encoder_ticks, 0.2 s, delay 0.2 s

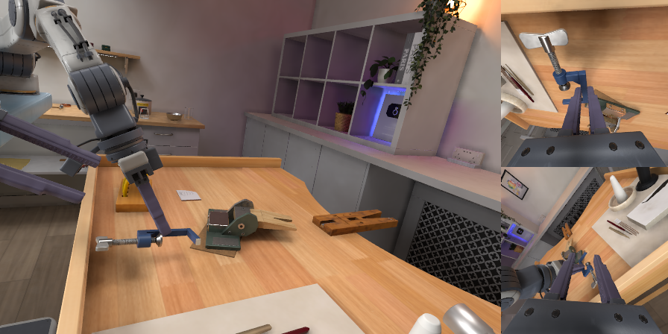R joints 90 32 133 82 66 70, 498 -501 192, 90 0 -43, -34 -60 -72, 36. L joints -67 69 50 -26 44 88, 613 -402 63, 41 -17 -89, -4 98 -21, 11. Torso joints 796. Camera 526 -868 321, 44 85 -27, 90 -42 14
3077,2411,3556,2986,2797,2843,36,1287,2836,2612,1748,2554,3047,11,796

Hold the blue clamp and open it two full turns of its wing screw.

3076,2411,3557,2986,2796,2843,36,1344,2838,2540,2000,2514,2908,0,796
